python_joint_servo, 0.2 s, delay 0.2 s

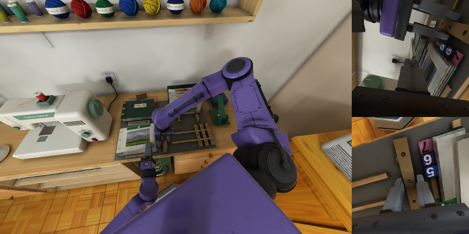R joints 106 38 49 117 -73 -67 123, 407 -143 791, -1 0 -100, 50 87 0, 27. L joints 4 28 109 116 118 -58 -160, 394 -43 840, 92 -40 0, -3 -9 -100, 4. Torso joints 719. Base. Head -31 54. Camera 113 -38 1425, 50 -31 -81, -52 -85 0
right.servo_j([1.853, 0.663, 0.857, 2.044, -1.282, -1.164, 2.145])
right.gripper.move(0.027)
left.servo_j([0.071, 0.492, 1.903, 2.025, 2.063, -1.006, -2.786])
left.gripper.move(0.004)
torso.move(0.719)
base.move(0.000, 0.000, 0.000)
head.move(-0.546, 0.939)

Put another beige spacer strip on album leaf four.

right.gripper.move(0.012)
left.servo_j([0.071, 0.492, 1.902, 2.025, 2.060, -1.006, -2.785])
left.gripper.move(0.000)
